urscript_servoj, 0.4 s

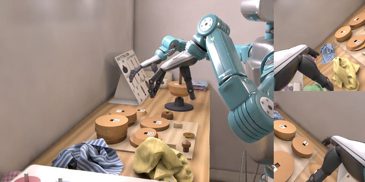R joints 87 56 -68 102 71 -63 39, 594 -233 961, -1 22 -97, 98 17 3, 96, tips 15 -28 114, 21 122 114, 4 122 116. L joints 57 66 -7 138 76 -109 49, 409 320 1052, 0 0 -100, -100 0 0, 96, tips 15 12 123, 21 -106 124, 4 -106 125. Torso joints 230. Base. Camera 313 1260 1289, 21 -95 -24, -98 -22 2
servoj([1.5176, 0.9806, -1.1840, 1.7751, 1.2446, -1.0963, 0.6870]) # right
rq_move(0) # right
set_thumb([0.015, -0.028, 0.114]) # right
set_index([0.021, 0.122, 0.114]) # right
set_middle([0.004, 0.122, 0.116]) # right
servoj([0.9969, 1.1564, -0.1150, 2.4057, 1.3231, -1.9057, 0.8488]) # left
rq_move(0) # left
set_thumb([0.015, 0.012, 0.123]) # left
set_index([0.021, -0.106, 0.124]) # left
set_middle([0.004, -0.106, 0.125]) # left
set_torso([0.230])
set_base([0.000, 0.000, 0.0000])

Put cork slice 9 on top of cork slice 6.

servoj([1.4748, 0.6984, -1.2708, 1.5345, 1.0101, -1.0381, 0.8235]) # right
set_thumb([0.015, -0.029, 0.113]) # right
servoj([0.9983, 1.1563, -0.1138, 2.4052, 1.3256, -1.9064, 0.8492]) # left
